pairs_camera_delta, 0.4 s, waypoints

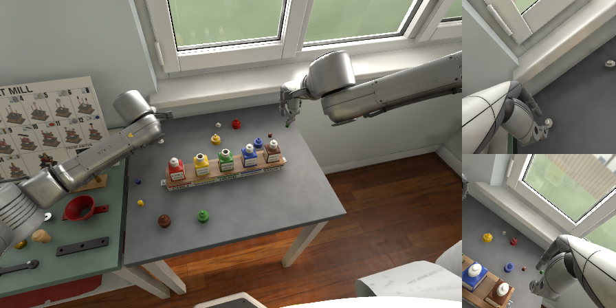R 167 -115 689, 0 63 78, -22 -76 61, 12, tips 15 30 134, 17 71 135, 7 47 80, -11 44 71. L -264 -73 821, 0 64 77, 23 75 -62, 12, tips 15 -31 134, 16 -70 136, 7 -48 78, -11 -44 71. Base. Head -13 51. Camera 656, 0 -63 -78

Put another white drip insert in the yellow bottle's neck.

R: position x=+0 y=+0 z=+0 grip=+1 thumb thumb_x=+0 thumb_y=+0 thumb_z=+0 index index_x=+0 index_y=+0 index_z=+0 middle middle_x=+0 middle_y=+1 middle_z=-1 ring ring_x=+0 ring_y=+0 ring_z=+0 | L: position x=-3 y=+1 z=+11 rotation rx=+0.7 ry=+0.0 rz=+0.0 grip=-1 thumb thumb_x=+0 thumb_y=+0 thumb_z=+0 index index_x=+0 index_y=+0 index_z=+0 middle middle_x=-1 middle_y=+1 middle_z=+1 ring ring_x=+0 ring_y=+0 ring_z=+0 | base forward=+0 left=+0 turn_left=+0.0
